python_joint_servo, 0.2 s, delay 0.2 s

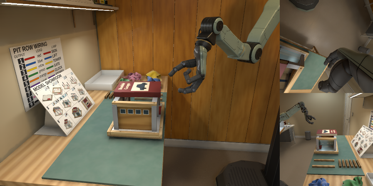R joints -46 36 85 1 -90 -127, 610 494 318, 84 21 -50, -54 39 -75, 60, tips 19 17 149, 31 96 150, 9 96 149, -13 48 80. Torso joints 840. Base. Camera 586 1320 581, 21 -91 -36, -98 -21 -3
arm.servo_j([-0.801, 0.629, 1.490, 0.026, -1.564, -2.213])
arm.gripper.move(0.060)
arm.move_thumb(0.019, 0.017, 0.149)
arm.move_index(0.031, 0.096, 0.150)
arm.move_middle(0.009, 0.096, 0.149)
arm.move_ring(-0.013, 0.048, 0.080)
torso.move(0.840)
base.move(0.000, 0.000, 0.000)

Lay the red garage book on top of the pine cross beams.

finish()
